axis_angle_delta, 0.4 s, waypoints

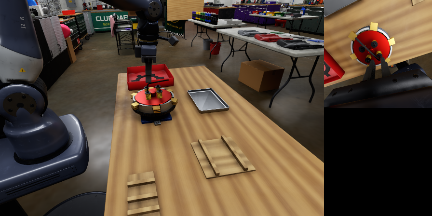R 437 25 986, -7 4 -100, -38 -92 -1, 18. Base. Camera 199 -563 1228, 38 77 -51, 89 -46 -4

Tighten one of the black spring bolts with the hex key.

position: 0.1 0.0 -2.0; rotation: -0.01 -0.02 1.00 27.2
base: 0.0 0.0 0.0
